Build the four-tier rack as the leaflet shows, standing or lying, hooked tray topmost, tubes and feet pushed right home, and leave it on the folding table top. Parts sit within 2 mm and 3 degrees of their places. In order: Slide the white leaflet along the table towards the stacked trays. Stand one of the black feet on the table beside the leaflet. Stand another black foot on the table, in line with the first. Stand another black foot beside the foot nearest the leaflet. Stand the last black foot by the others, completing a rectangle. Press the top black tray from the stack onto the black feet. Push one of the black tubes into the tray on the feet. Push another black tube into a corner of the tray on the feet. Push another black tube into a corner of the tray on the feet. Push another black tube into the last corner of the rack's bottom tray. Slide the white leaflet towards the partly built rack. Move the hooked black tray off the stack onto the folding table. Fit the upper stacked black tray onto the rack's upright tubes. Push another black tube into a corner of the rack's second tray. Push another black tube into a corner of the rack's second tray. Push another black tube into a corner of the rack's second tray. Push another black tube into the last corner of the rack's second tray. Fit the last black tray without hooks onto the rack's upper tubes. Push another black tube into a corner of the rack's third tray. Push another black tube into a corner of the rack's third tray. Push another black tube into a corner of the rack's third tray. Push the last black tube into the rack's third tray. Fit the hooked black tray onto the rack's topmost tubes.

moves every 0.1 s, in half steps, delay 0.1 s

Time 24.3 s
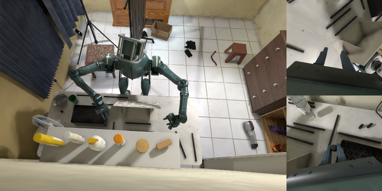C567 R420857345521579442409495459018e355806428 L553839333458590510446467577042e586799401

hold
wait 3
L498498501
hold
hold
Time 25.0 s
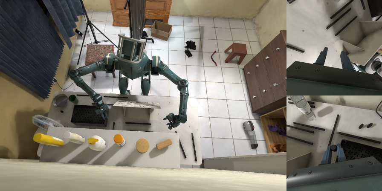C567 R420857345521579442409495459018e355806428 L553839333459591510446467578042e586799401

hold
B500499500
B500497500
B500494500
B500490500
B500487500
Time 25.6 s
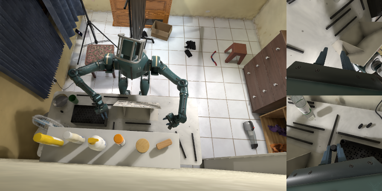C567 R418857345521579442409495459018e353806428 L552839333459590510446467578042e585799401

B500483500
B500481500
B500478500
B500475501
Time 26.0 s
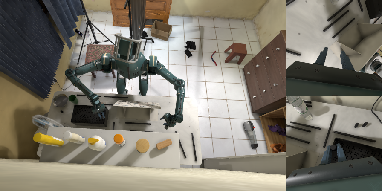C567 R411857345521579442409495459018e346806428 L545839333459590510446467578042e578799401

B500473501
B500471500
B500469500
B500466500
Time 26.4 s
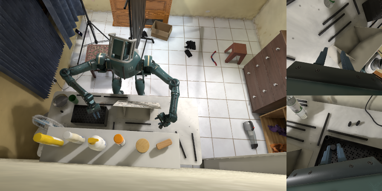C567 R400857345521579442409495459018e335806429 L533839334459590510446467577042e566799402

B500465500
B500464500
B500463501
B500462501
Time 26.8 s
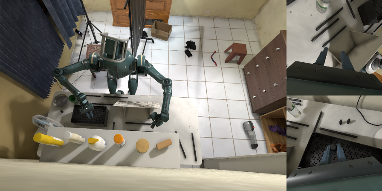C567 R384857346521579442409495459018e319806429 L518839335459591510446467577042e551799403

B500462500
B500461500
B500462501
B500462501
